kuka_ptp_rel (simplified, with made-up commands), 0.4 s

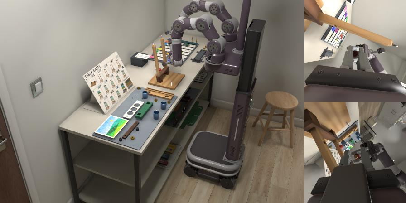R joints 9 47 35 67 -127 -76 -118, 444 -72 1015, -27 82 -51, -87 2 49, 30. L joints -5 38 53 94 -51 -82 -78, 448 -17 1020, 54 -82 -19, 33 0 94, 17. Torso joints 825. Base. Camera -353 2124 2112, 34 -76 -56, -91 -41 0

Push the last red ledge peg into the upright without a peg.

R: PTP_REL {A1 2.92, A2 4.98, A3 -4.45, A4 -7.34, A5 -4.50, A6 -1.78, A7 0.42}
R: GRIP(0.0)
L: PTP_REL {A1 2.96, A2 -0.03, A3 0.54, A4 0.77, A5 -0.97, A6 -0.57, A7 1.00}
L: GRIP(0.0)
